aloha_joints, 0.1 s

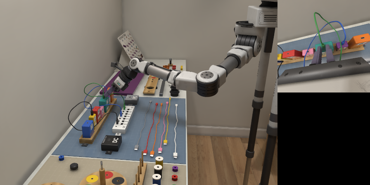R joints -59 71 85 95 -44 -59 -40, 925 106 873, 72 0 -69, 0 -100 0, 15. Torso joints 631. Base. Camera 551 1435 1381, 15 -93 -34, -99 -15 -2
[-1.032, 1.246, 1.481, 1.650, -0.763, -1.025, -0.700, 0.13, 0.631, 0.000, 0.000, 0.000]

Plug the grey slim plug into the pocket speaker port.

[-1.069, 1.269, 1.450, 1.725, -0.825, -1.109, -0.735, 0.13, 0.631, 0.000, 0.000, 0.000]
